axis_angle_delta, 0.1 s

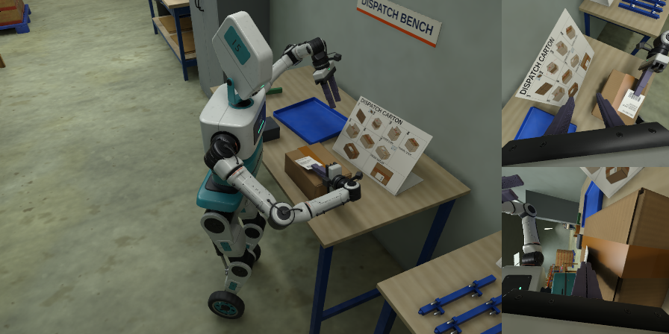R 380 24 1002, -62 74 -26, 16 -20 -97, 0. L 426 246 1202, 41 -11 -91, -26 -97 0, 54. Base. Camera 467 -1279 2074, -21 74 -64, 97 25 -3

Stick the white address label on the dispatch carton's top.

right position: 0.1 -0.1 -0.7; rotation: -0.73 -0.69 0.02 2.1; gripper: 0.0
left position: 0.0 0.0 0.0
base: 0.0 0.0 0.0
